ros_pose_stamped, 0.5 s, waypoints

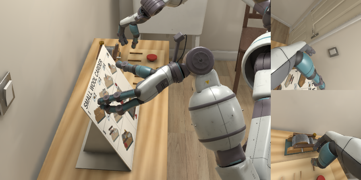R 794 34 129, 2 0 -100, 98 -18 2, 35, tips 22 30 153, 34 85 155, 9 86 155. L 470 671 352, 98 13 -15, 18 -92 36, 119, tips 21 13 152, 30 -130 154, 6 -130 154. Base. Camera -31 1420 923, 41 -73 -55, -87 -50 0
right_pose: {position: {x: 0.7943, y: 0.0341, z: 0.1294}, orientation: {x: 0.769, y: 0.639, z: 0.007, w: 0.006}}
right_gripper: {position: 0.0354}
right_thumb: {thumb_x: 0.0215, thumb_y: 0.0299, thumb_z: 0.1533}
right_index: {index_x: 0.0335, index_y: 0.0852, index_z: 0.1546}
right_middle: {middle_x: 0.0093, middle_y: 0.0861, middle_z: 0.1547}
left_pose: {position: {x: 0.4699, y: 0.6709, z: 0.3524}, orientation: {x: 0.735, y: 0.189, z: 0.646, w: 0.076}}
left_gripper: {position: 0.1190}
left_thumb: {thumb_x: 0.0214, thumb_y: 0.0135, thumb_z: 0.1519}
left_index: {index_x: 0.0299, index_y: -0.1296, index_z: 0.1536}
left_middle: {middle_x: 0.0058, middle_y: -0.1301, middle_z: 0.1545}
base: {forward: 0.0000, left: 0.0000, turn_left: 0.000}

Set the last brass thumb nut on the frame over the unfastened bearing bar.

right_pose: {position: {x: 0.6339, y: 0.0218, z: 0.0629}, orientation: {x: 0.728, y: 0.686, z: 0.002, w: 0.002}}
right_gripper: {position: 0.0353}
right_thumb: {thumb_x: 0.0217, thumb_y: 0.0298, thumb_z: 0.1532}
right_index: {index_x: 0.0342, index_y: 0.0850, index_z: 0.1553}
right_middle: {middle_x: 0.0093, middle_y: 0.0862, middle_z: 0.1546}
left_pose: {position: {x: 0.4699, y: 0.6707, z: 0.3529}, orientation: {x: 0.735, y: 0.190, z: 0.646, w: 0.076}}
base: {forward: -0.0001, left: -0.0001, turn_left: 0.000}
